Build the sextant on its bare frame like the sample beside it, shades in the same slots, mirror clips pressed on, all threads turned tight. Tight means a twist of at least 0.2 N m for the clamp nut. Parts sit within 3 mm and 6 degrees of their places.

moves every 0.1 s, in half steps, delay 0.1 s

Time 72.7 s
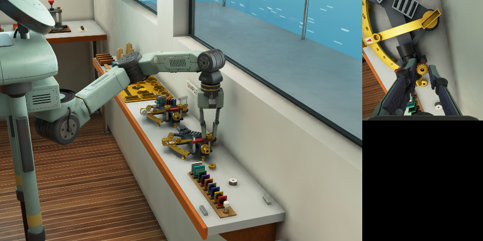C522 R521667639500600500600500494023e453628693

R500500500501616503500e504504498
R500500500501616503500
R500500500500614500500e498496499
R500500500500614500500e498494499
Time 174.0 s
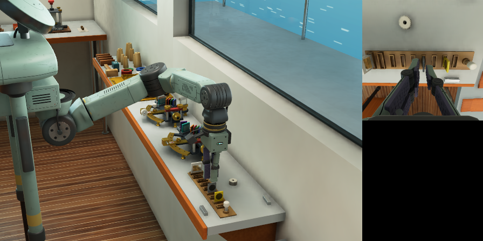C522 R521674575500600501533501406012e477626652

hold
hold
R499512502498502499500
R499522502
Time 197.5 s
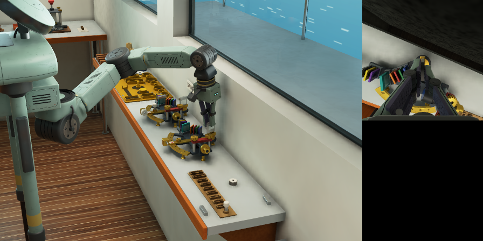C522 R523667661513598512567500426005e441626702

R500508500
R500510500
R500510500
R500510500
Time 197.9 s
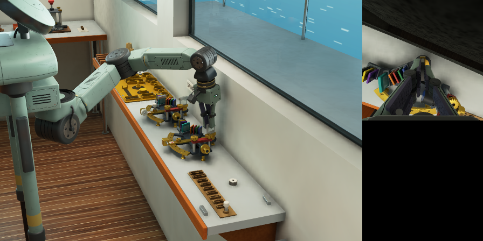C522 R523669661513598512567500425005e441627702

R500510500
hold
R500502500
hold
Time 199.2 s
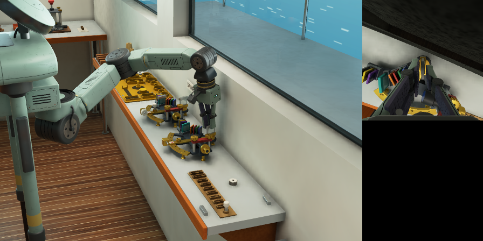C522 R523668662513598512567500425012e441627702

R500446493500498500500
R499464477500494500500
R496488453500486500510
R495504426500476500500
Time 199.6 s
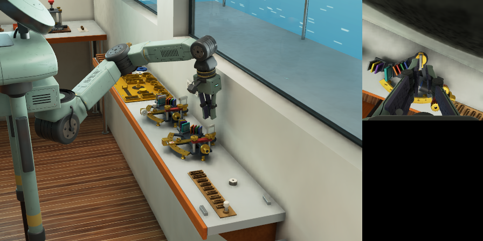C522 R523659658512598512569500427012e442622699

R493514398500468500500
R491520379500464500500
R491524369500462500500
R489526368500460500500e569506431
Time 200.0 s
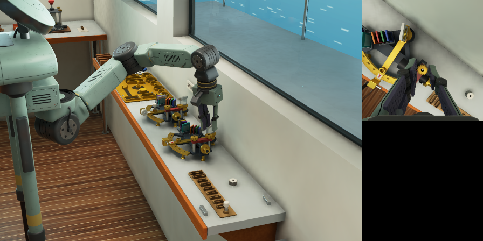C522 R522662636509598515584500446022e450618690

R490528371500460500500e572518428
R490530371498460499500
R491528369498460499500
R489526368498460499500
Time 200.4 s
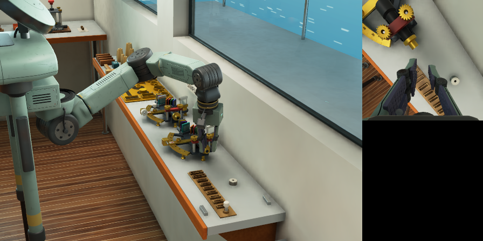C522 R519668608505598517596500472022e464619674

R489528368500460500500
R491528369500460500500
R490528367498458499500
R491526369498460499500
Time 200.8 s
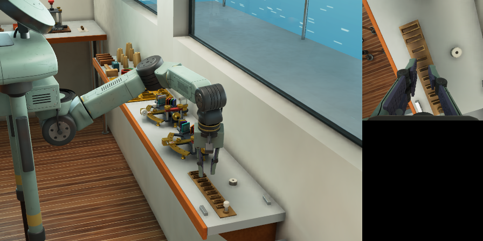C522 R517674581499598518600501501022e474620652

R490526374498462499500
R492526392498466499500
R494522418498474499500
R496514449498484499500
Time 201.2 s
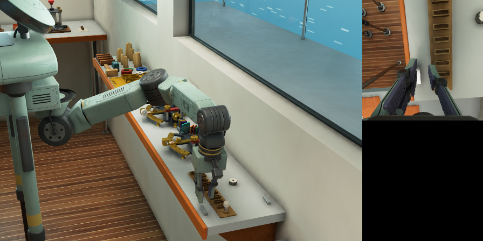C522 R515679555494598517596500528022e479624628

R500508476498492499500
R501502491
hold
hold
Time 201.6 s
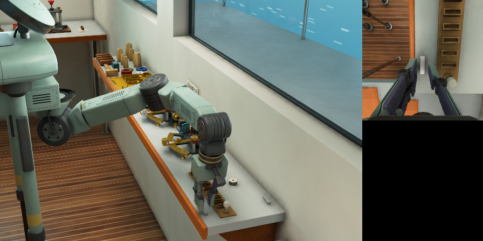C522 R515680550494598517594500533022e479626621

hold
R499508502
R498516503
R499522504500502500500
R499520504
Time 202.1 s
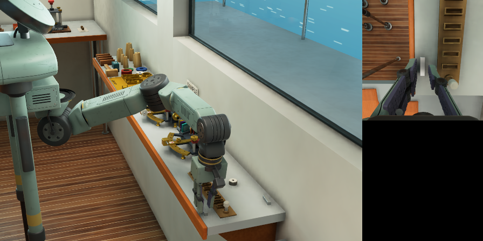C522 R515683551494598517594500533022e479627622

R498514503
R499506502
R500502500
R500500500500500500478
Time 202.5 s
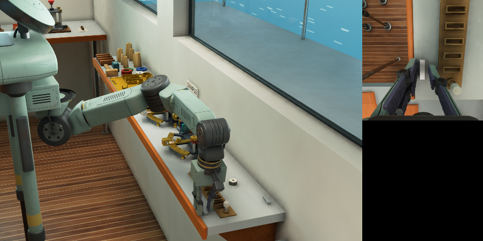C522 R514685551494598517595500532022e480628623

hold
R500500500
hold
hold
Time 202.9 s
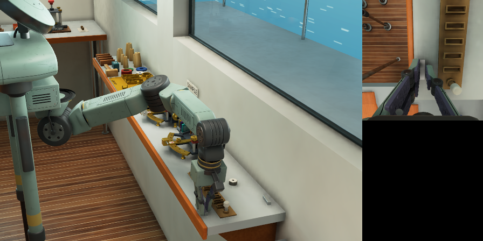C522 R514685551494598517595500532011e480628623

hold
hold
hold
R500486500
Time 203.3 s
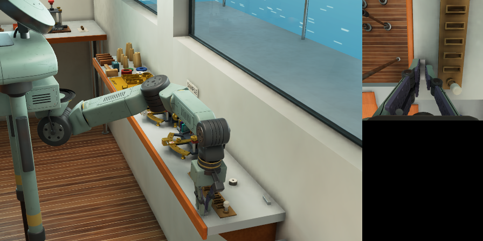C522 R514685551494598517595500532010e480628623

R501470503
R501442513500504500500
R503422531500510500500
R506412562500518500500
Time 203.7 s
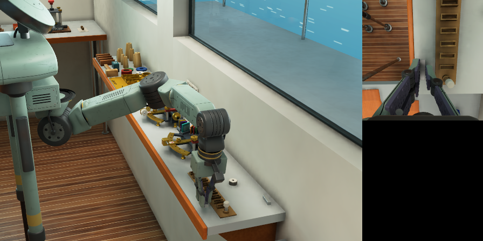C522 R514676553495598516595500530010e479625624

R506418589500526500500
R509436613500534500500
R510460626502538501500
R511482632502540501500
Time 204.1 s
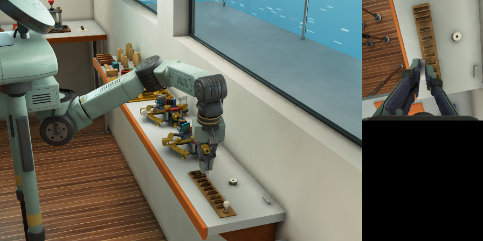C522 R516661573499599517600499510010e475617638

R511496632502540501500
R511502634502540501500
R511502632501540503500
R513500633502540501500
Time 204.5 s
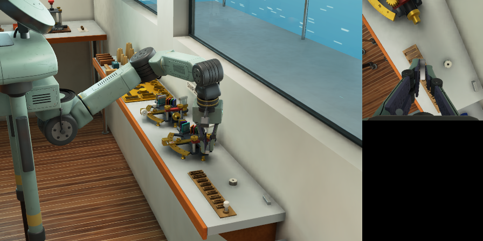C522 R518660601504599517598499480010e468616662

R511500632502540501500
R509500631502540501500
R511500632500540500500
R512500630500540500500
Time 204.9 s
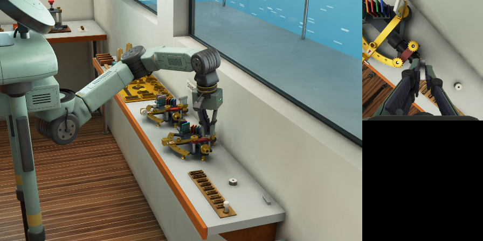C522 R521660629508599515588500452010e458620683

R512500627502540501500
R508502615502536501500
R507502595500530500500
R506506562501520498500
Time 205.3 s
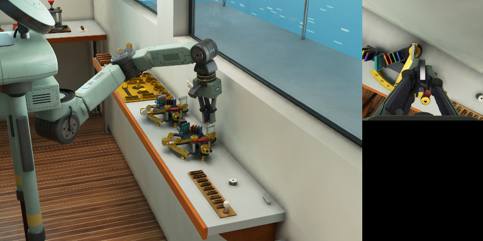C522 R523660655512599512572500430010e447626697

R503512534503510499500
R501518513503504499500
R501520503
R500514500
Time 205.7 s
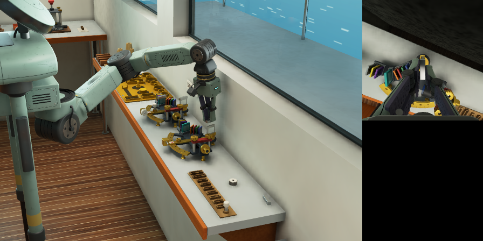C522 R523663661513598512567500425010e443629702

hold
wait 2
R501504498
R500510500499502502500
R500512500
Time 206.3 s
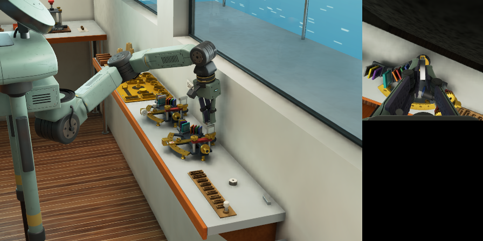C522 R523664661513598512567500426010e443630702

R500512500
R500510500
R500510500
R500510500
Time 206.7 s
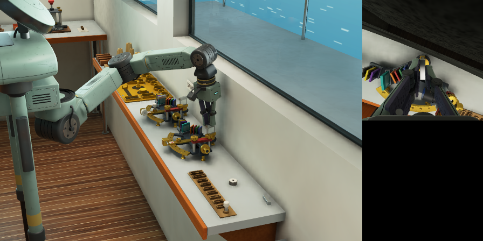C522 R523667661513599511566500425010e443631703

R500512500
hold
hold
R500506500
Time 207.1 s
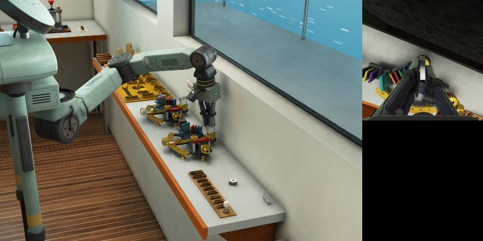C522 R523667661513598512566500425010e443631703

R499502497500500500510
R499500497500500500507
hold
hold
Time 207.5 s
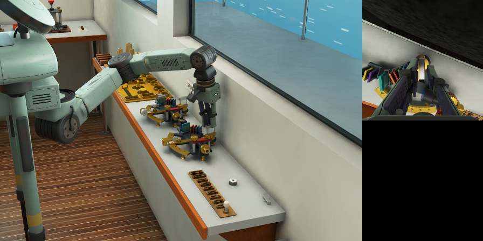C522 R523667661513598512566500425017e443631703

R500498500
R500486500
R500474500
R500468500
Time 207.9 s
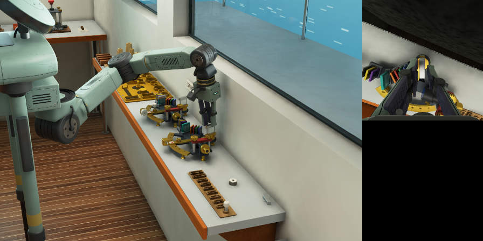C522 R523665661513598511566500425017e443631702

R502470494500498500503
R506482477497492501500
R514492456497486501500
R521500427496476499500
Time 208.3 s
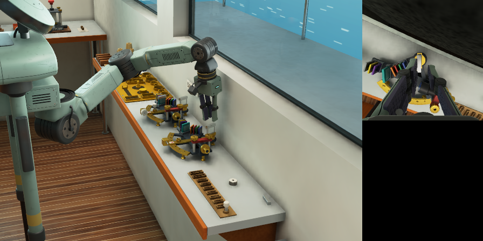C522 R524660658513599511569499428020e444628700

R529504401493468500500
R536512381491462499500
R541518378491460496500
R542524376489460495500
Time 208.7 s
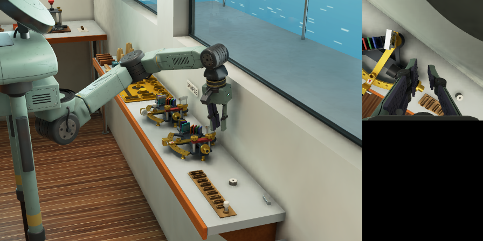C522 R531662637510599509584496446020e456625689

R543530374489458495500
R546534374492458494500
R547532377493458493500
R548532378491458492500
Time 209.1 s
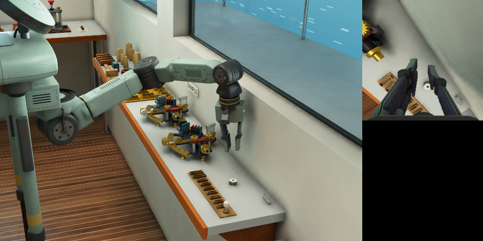C522 R540668610511599506596491475020e469626672

R551534377491458492500
R554534377491458492500
R553534381492460490500
R549532390495464489500
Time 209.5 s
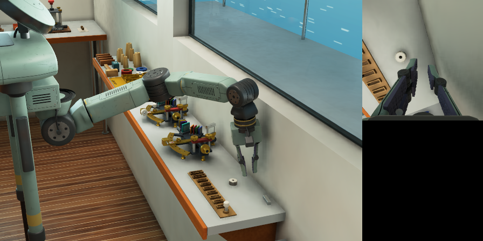C522 R550675585514599505599485506020e479629649

R542528408497470491500
R530520438497478493500
R521514463496486495500
R510506485
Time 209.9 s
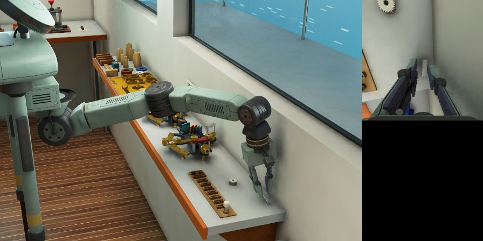C522 R558680567518598506595481526020e482634626

hold
R502502501
hold
hold
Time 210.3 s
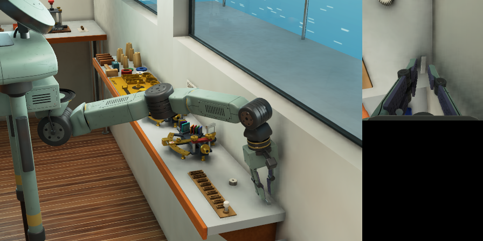C522 R559680566519598505594480527020e482635624

R502508501
R503516502
R505522503
R505522503
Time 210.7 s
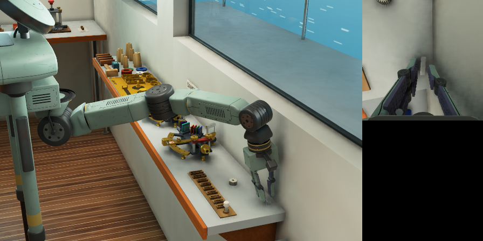C522 R559683567519598505594480527020e482636624

R503516502
hold
hold
R500500500502500501493
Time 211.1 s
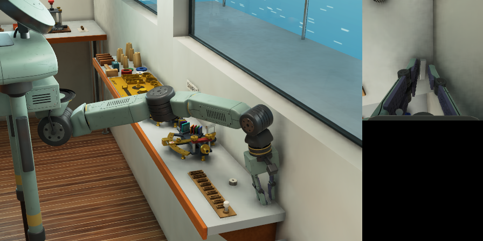C522 R560685567519598505594480527020e483637625

hold
R498502499
hold
hold
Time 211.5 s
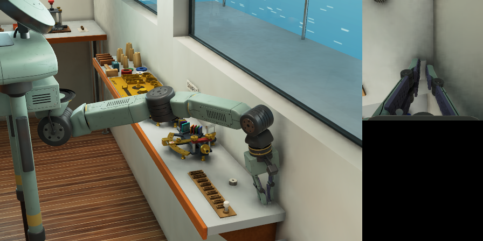C522 R560685567518598506594481527013e483637624

hold
R500500500500500500487
hold
hold
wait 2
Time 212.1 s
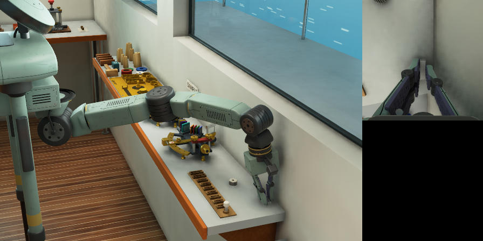C522 R560685567518598506594481527011e483637624

hold
hold
hold
R486498495
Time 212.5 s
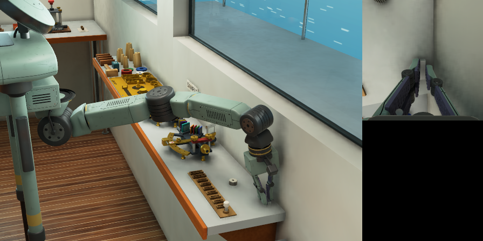C522 R560685567518598506594481527010e483637624

R474498492
R469498488
R469500488
R480502494
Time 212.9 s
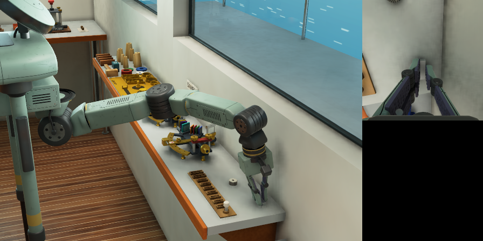C522 R555685565519598506594480526010e482636627

R492502497499500502510
R500500500499500502509
hold
hold
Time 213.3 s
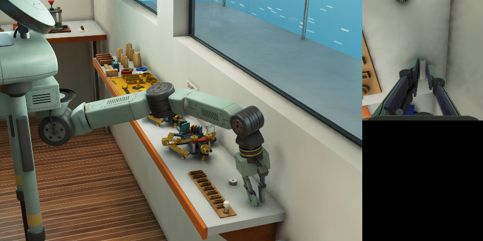C522 R553685565518598505594481527019e482636629

R500500500499500502500
R501500498496500509500
R503500499495500518500
R504502501493500524500
